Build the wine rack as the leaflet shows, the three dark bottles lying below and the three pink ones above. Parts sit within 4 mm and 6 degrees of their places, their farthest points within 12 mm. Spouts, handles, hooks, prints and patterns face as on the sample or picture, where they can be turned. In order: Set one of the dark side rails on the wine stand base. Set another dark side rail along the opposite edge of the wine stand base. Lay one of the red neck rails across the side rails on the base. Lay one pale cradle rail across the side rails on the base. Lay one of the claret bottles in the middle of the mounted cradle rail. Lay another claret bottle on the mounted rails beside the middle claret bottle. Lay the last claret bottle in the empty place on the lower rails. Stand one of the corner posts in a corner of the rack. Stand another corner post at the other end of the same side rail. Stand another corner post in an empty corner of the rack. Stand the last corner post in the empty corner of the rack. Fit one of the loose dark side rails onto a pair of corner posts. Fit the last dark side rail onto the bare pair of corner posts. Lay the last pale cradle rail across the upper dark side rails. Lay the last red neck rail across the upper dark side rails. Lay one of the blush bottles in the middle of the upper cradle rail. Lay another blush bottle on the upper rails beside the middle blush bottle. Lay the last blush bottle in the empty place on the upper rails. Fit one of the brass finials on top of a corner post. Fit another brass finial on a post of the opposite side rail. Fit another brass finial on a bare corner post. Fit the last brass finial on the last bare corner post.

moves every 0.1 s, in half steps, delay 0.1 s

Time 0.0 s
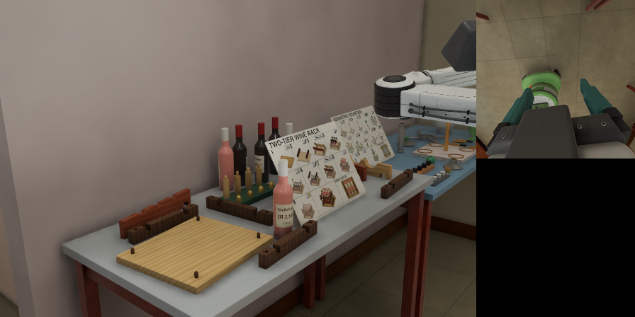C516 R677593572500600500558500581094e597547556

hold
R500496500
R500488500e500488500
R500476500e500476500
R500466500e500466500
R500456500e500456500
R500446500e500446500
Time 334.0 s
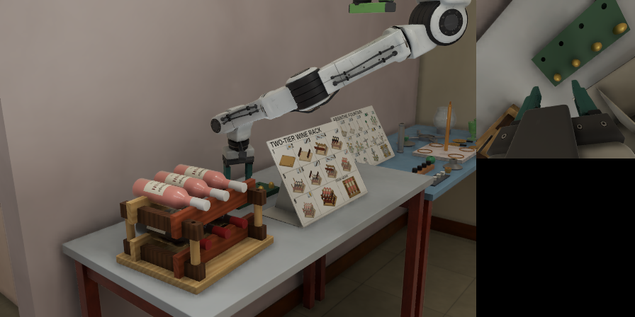C516 R495633640496599515594499533063e544543569

R503530510
R499514502500500500500
hold
hold
hold
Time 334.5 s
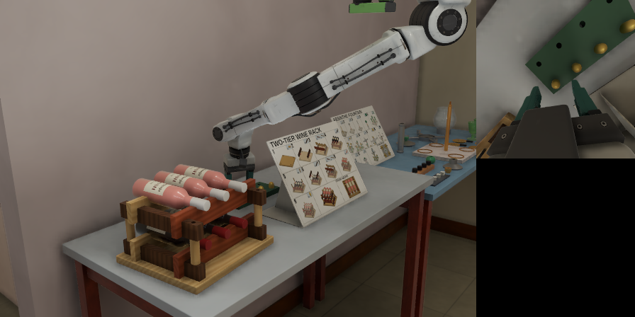C516 R496639642496599514595499532063e546546575

hold
R500508500500500500474
R500520500
R502532501
R500534500
R500528500
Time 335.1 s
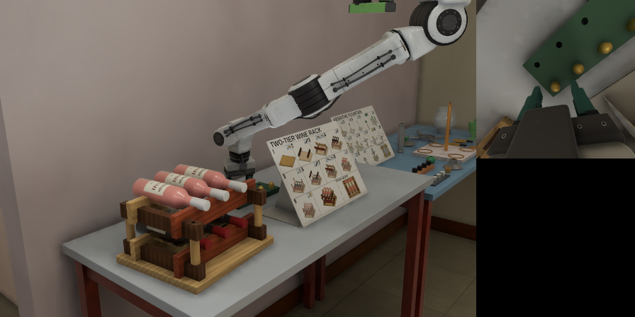C516 R496644642496599514595499532049e547549578

R500518500
hold
R500502500
hold
hold
R500500500502502501463
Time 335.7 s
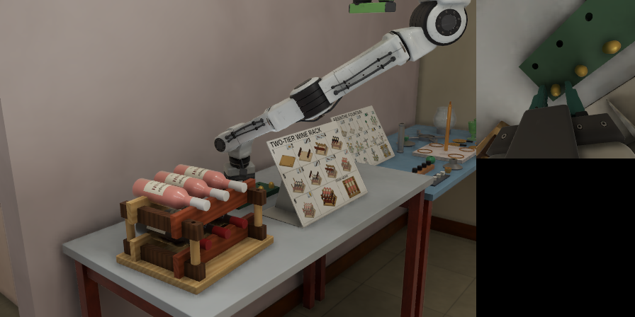C516 R496647642496599514595499532037e548551580

hold
R500500500500500500500
hold
hold
R503498499
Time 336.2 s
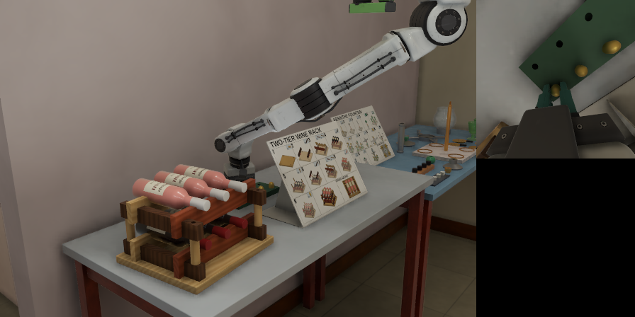C516 R496647642496599514595499531019e548551580

hold
R500498500
hold
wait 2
R500488500e494488493
R501476498e488480485
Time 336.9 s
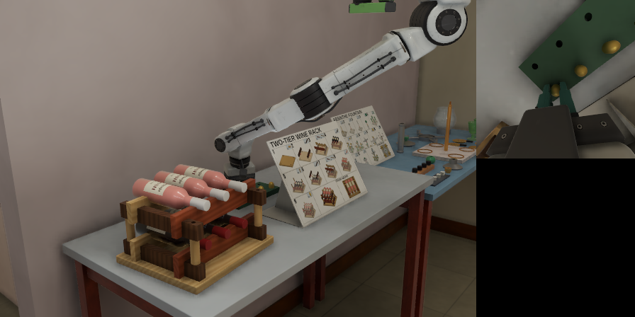C516 R496647642496599514595499531019e548550579

R500456496
R502438494500498500500
R502416488
R504402482500496500500
R505394476501494498500e482442440
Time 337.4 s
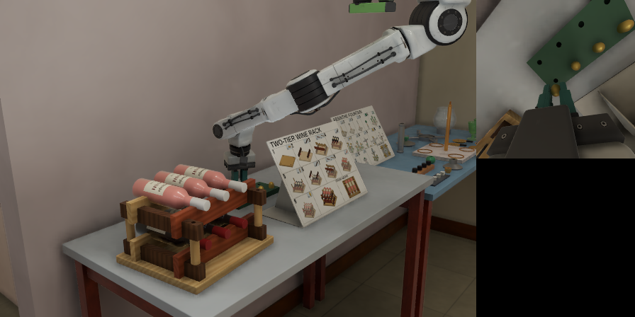C516 R496631640495599514595500532019e543541568

R506394472501494498500e485442441
R507396469501492498500e489442443
R507400462500490500500e493444444
R509412452498488499500
R512428438501486498500
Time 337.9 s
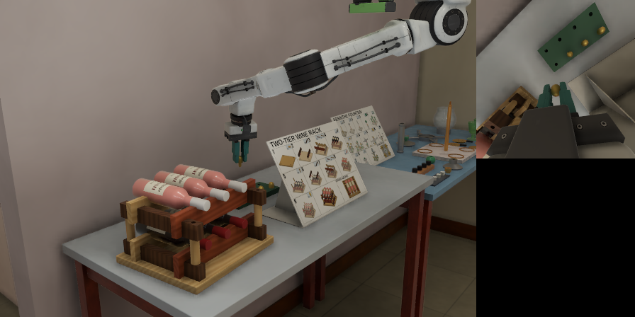C516 R498605632494599514592500539019e541526552

R515448425501482498500
R518464411500478500500
R519476401500476500500e537478411
R520482394500476500500
R520486392498474499500
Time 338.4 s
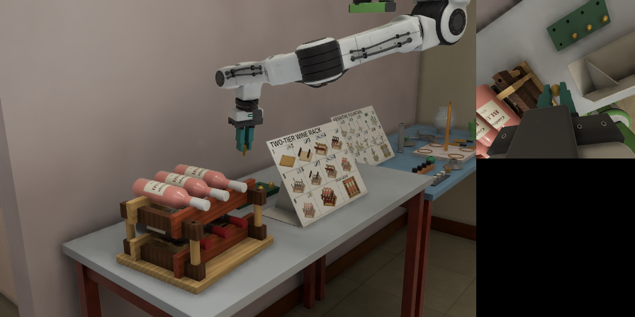C516 R502594610491599513583500556019e550520530

R522490393498474499500
R522494393500474500500e558490423
R520502394500476500500e560490428
R519516402501476498500
R517530413501478498500
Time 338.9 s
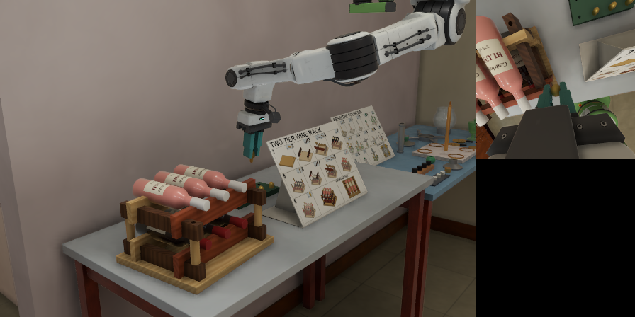C516 R507593582489599511568500573019e565519510

R515540431500484500500
R510540448497488501500
R505534468498492499500
R504526482
hold
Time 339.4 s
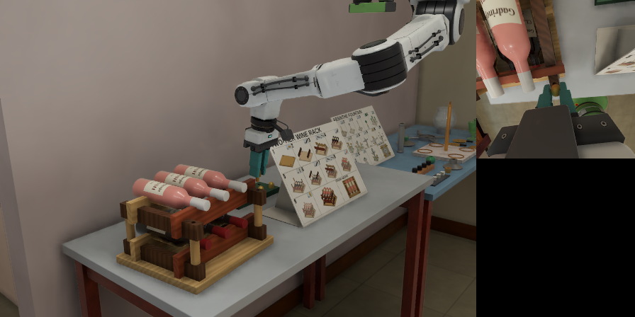C516 R510602568488599509559500581019e573523505

R501504498
hold
hold
hold
R499502502499500502500
R497508501
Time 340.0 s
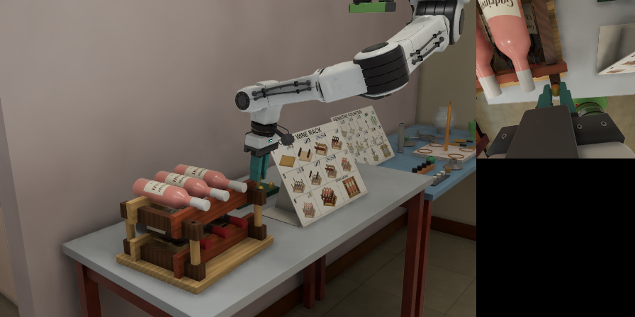C516 R510604567488599509559500581019e573524505

R500516500501500503500
R500518500
R500518500e499504502
R500514500
R500508500
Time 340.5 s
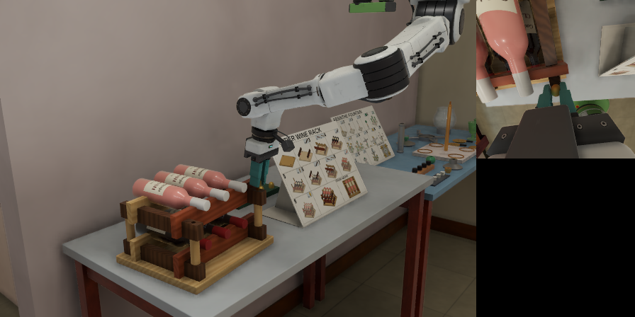C516 R510608567487599509559500581019e573526505

hold
hold
hold
R500510500
R501522498
R501530498
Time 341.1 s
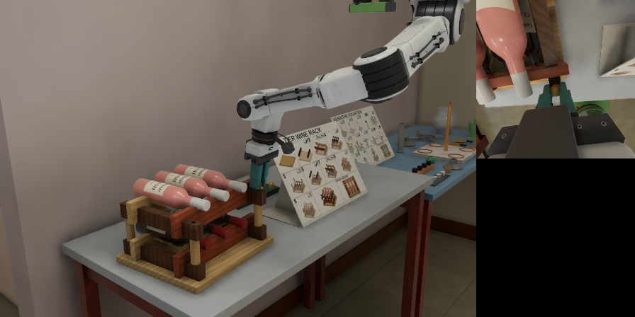C516 R510610567487599509559500581019e574528506

R503528499
R503526499
R503524499
R500512500
R500500500
R500498500
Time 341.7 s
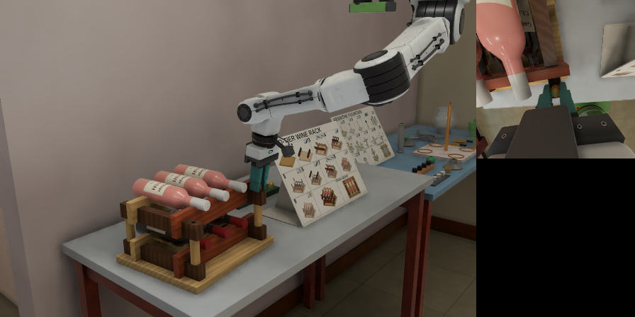C516 R510611567487599510559500581019e574528506

hold
hold
R500498500500500500513
hold
hold
R500500500
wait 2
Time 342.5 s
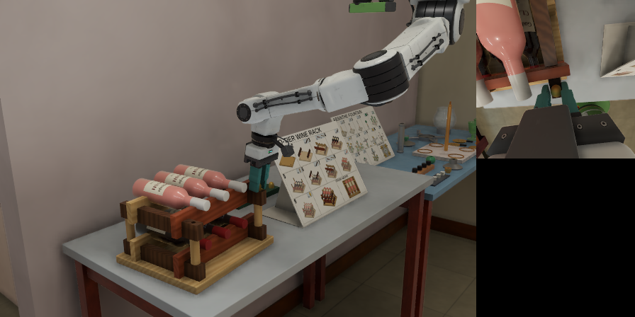C516 R510611567487599509559500581032e574528506

hold
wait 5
R500488500
R500472500
R500450500
R500434500e495458492
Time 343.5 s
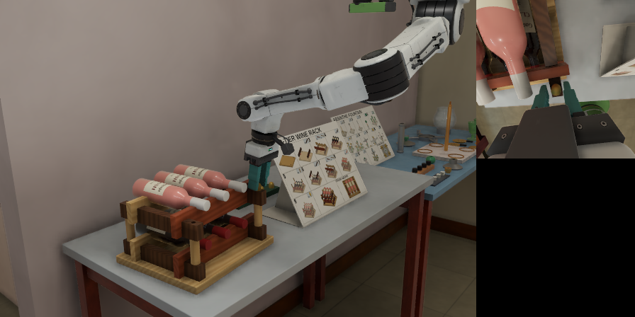C516 R510607567487599509559500581032e574526505

R500424500e498452489
R500426500e500456489
R500444500e501466492
R502464501e500478496
R500482500
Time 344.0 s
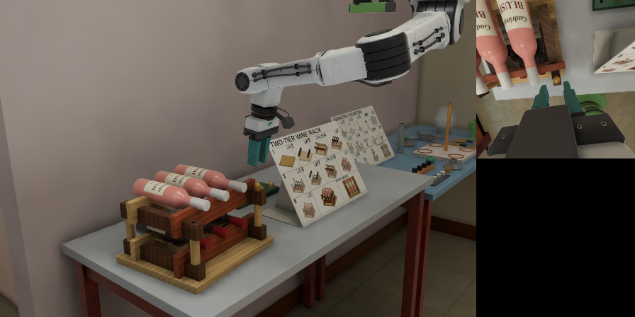C516 R510590567487599509559500581032e573516503

hold
hold
hold
hold
B503505500
B509513500
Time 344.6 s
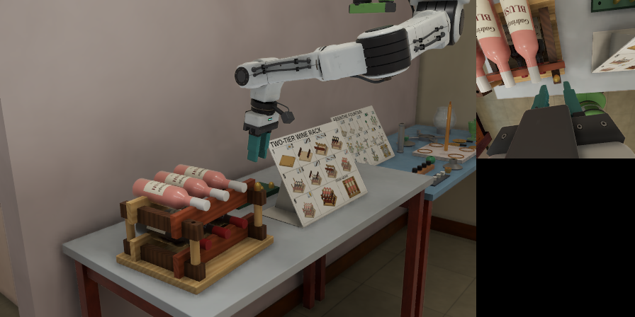C516 R510589567487599509559500581032e573515503

R498500499 B515522500
B520531500
B525538499
B530545499
B533550500
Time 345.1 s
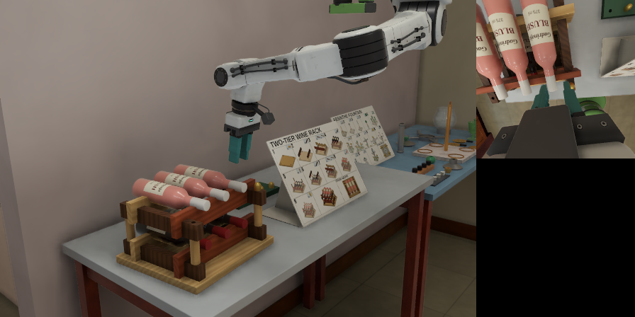C516 R492589562487599509559500581032e552515497

B535553500
B537554499
B537555499
B536554500
B533551500
